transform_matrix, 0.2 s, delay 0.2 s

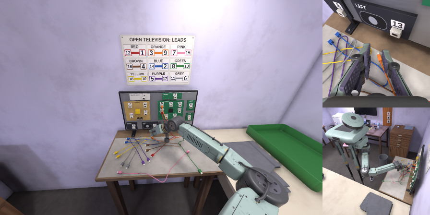R 840 15 71, 54 50 -67, 51 -83 -21, 22. Base. Head -3 27. Camera 247 -5 566, 89 -5 -45, -5 -100 0
matrix: 0.666 0.511 0.543 0.840 0.230 -0.833 0.503 0.015 0.710 -0.210 -0.672 0.071; gripper: 0.022
base: 0.000 0.000 0.000
head: -0.054 0.470

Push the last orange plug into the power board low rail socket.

matrix: 0.623 0.643 0.445 0.845 0.340 -0.736 0.585 0.017 0.704 -0.213 -0.677 0.048; gripper: 0.018
